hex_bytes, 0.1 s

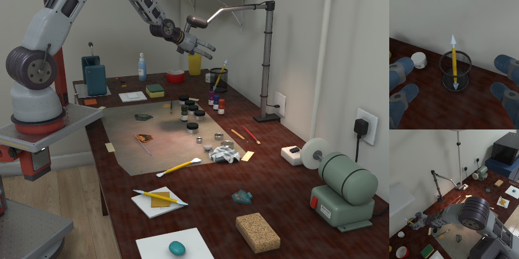R 33 445 1872, 63 50 59, 69 0 -73, 92, tips 18 -54 146, 18 54 147, -18 54 146, -18 -54 147. Base. Camera 648, 0 40 92, 100 0 0

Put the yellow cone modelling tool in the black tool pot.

done
